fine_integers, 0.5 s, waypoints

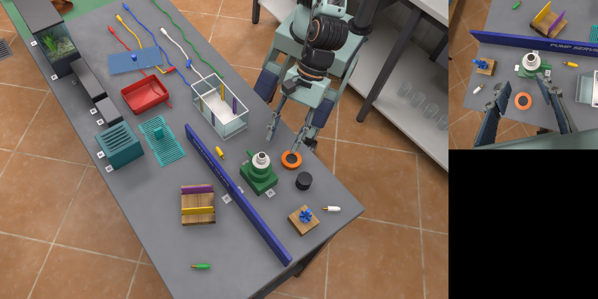R 533 157 161, 47 2 -88, 5 -100 1, 57. Base. Camera 1028 313 963, -41 -29 -86, -56 83 -1
53319,15732,16102,-30400,-814,-7647,5658,0,0,0

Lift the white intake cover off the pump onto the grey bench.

56924,13244,18192,-29208,-276,-11263,5356,4,1,0
